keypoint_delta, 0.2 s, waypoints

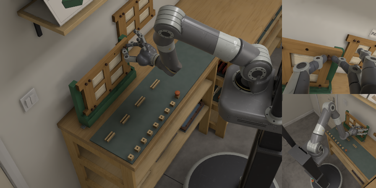R -130 1239 1417, -77 13 62, 60 -19 78, 12, tips 0 -18 175, 30 95 176, 0 17 178, -30 95 176. Base. Camera 1505, -4 75 66, 100 5 0

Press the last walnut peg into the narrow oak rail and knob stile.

R510500494504499503498501496t500501500i500514491m500499500r500515491
